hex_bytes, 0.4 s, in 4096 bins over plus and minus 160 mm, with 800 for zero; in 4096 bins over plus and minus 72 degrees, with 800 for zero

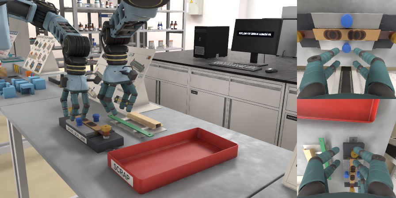R -90 254 814, 0 100 0, -78 0 -62, 32, tips 19 -24 131, 19 24 131, -19 24 131, -19 -24 131. L -243 297 882, -9 99 -6, 62 1 -78, 32, tips 19 24 131, 19 -24 131, -19 -24 131, -19 24 131. Base. Camera 1232, 0 27 96, 100 0 0

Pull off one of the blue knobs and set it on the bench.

800800800800800800B7080080080080080080080080080080080080080B7FD8A2800800800B52800800800800800800800800800800800800800800800
